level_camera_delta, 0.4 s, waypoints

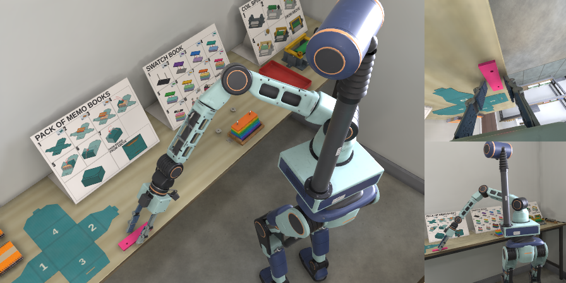R -272 1267 679, -46 78 -43, 68 0 -73, 47. Base. Camera 1292, -1 76 65, 100 1 0

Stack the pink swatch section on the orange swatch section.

R499499500500499500475
